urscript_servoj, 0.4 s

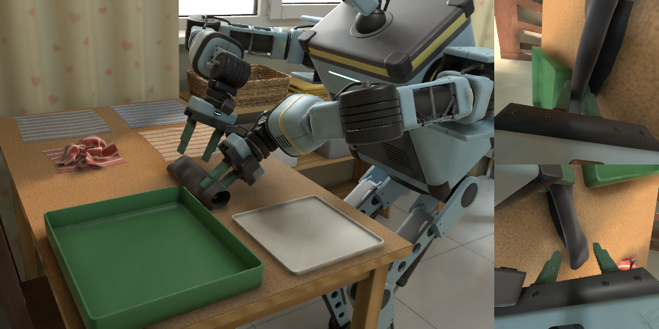R joints 131 34 -98 115 67 -80 -5, 548 -114 67, 44 0 -90, 90 -2 44, 60. L joints 128 11 -113 110 30 -85 23, 569 2 28, 83 0 -56, -56 1 -83, 20. Torso joints 280. Base. Camera 1028 847 506, -50 -77 -40, -85 53 5
servoj([2.2909, 0.5876, -1.7046, 2.0034, 1.1697, -1.4018, -0.0840]) # right
rq_move(115) # right
servoj([2.2336, 0.1883, -1.9663, 1.9249, 0.5291, -1.4922, 0.3934]) # left
rq_move(209) # left
set_torso([0.280])
set_base([0.000, 0.000, 0.0000])

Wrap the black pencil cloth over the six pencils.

servoj([2.2768, 0.5272, -1.6418, 1.7462, 1.4863, -1.4641, -0.3300]) # right
rq_move(116) # right
servoj([2.2343, 0.1893, -1.9655, 1.9263, 0.5290, -1.4924, 0.3937]) # left
rq_move(213) # left
